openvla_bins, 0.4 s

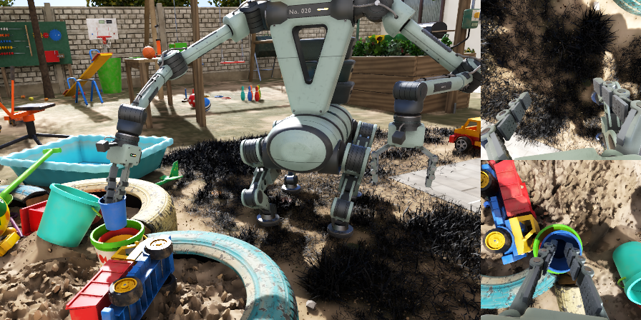R -345 114 963, -21 98 -4, -78 -15 61, 29. L 430 63 955, 4 96 29, -92 -8 39, 116. Camera 659, -4 -96 -29

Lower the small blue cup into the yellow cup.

133 162 141 128 128 128 63 128 128 128 128 128 128 255
